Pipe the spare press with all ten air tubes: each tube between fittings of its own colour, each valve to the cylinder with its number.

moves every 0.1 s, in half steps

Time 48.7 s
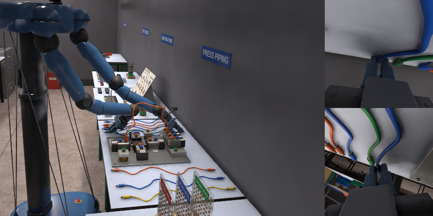C517 R426684709436573526523550417012e400619652 L544688738574564518476500597012e432610731

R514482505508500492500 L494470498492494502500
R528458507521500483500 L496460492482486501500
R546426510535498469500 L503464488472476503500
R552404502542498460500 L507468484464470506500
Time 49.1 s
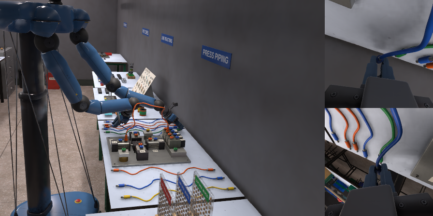C517 R434672711450577540534560428012e396622648 L544680737570569517463515591012e427613731

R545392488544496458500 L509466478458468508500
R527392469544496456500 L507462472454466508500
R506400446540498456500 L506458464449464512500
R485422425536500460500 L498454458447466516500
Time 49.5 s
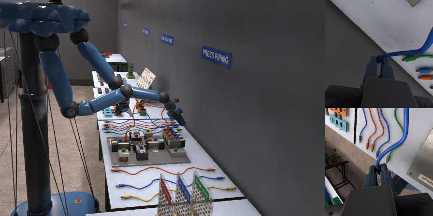C517 R438649702475574562557563448012e385628637 L546672730560579507438541567012e431610730

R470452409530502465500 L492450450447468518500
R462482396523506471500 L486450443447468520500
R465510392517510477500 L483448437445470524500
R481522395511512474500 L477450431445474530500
